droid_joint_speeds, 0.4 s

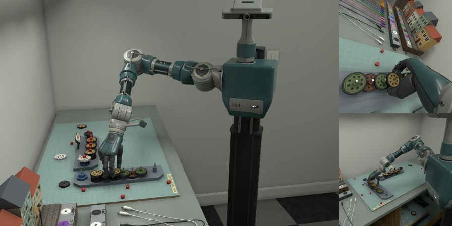R joints 45 101 -73 116 63 -29 33, 412 -424 57, 0 0 -100, 100 1 0, 46, tips 15 16 125, 24 76 125, 7 77 125, -10 42 59, -22 41 54. Torso joints 684. Base. Camera 1489 213 702, -89 -34 -32, -35 94 -1

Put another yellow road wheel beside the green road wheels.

[0.02, 0.06, 0.08, 0.04, 0.14, -0.06, -0.10, 0.41, -0.001, -0.015, 0.000, 0.000, 0.016, 0.000, 0.000, 0.016, 0.000, 0.000, 0.000, 0.006, -0.001, 0.000, 0.005, 0.000, 0.000, 0.000, 0.000]
